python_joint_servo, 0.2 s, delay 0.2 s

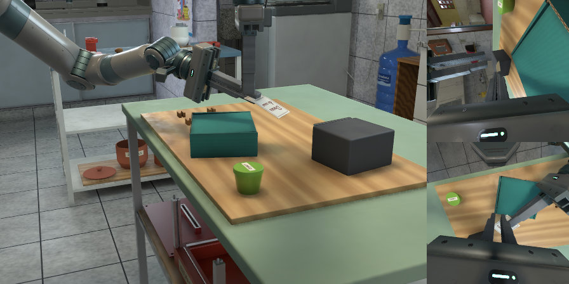R joints 100 10 -104 77 -78 80 -104, 668 4 163, -1 0 -100, 19 98 0, 16. L joints 37 37 -50 113 33 -34 -70, 693 50 130, 69 -66 -29, -21 20 -96, 0. Torso joints 717. Base. Camera 403 -947 377, 18 93 -32, 98 -20 -2
right.servo_j([1.741, 0.177, -1.822, 1.347, -1.355, 1.398, -1.824])
right.gripper.move(0.016)
left.servo_j([0.647, 0.646, -0.871, 1.964, 0.576, -0.598, -1.221])
left.gripper.move(0.000)
torso.move(0.717)
base.move(0.000, 0.000, 0.000)

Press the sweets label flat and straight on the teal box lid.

right.servo_j([1.741, 0.176, -1.822, 1.346, -1.356, 1.398, -1.825])
left.servo_j([0.268, 0.414, -0.662, 2.282, -0.124, -1.076, -0.960])
